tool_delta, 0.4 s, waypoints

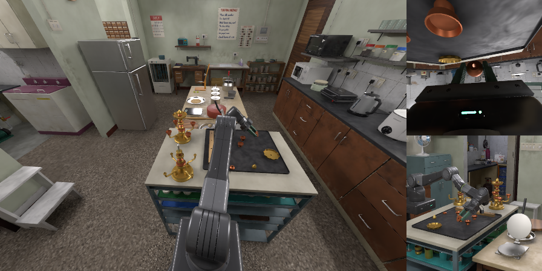R 384 605 799, 72 58 -37, 45 0 89, 39. Base. Camera 679, 0 62 79, 100 0 0

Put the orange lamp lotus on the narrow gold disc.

R499499501499497500490
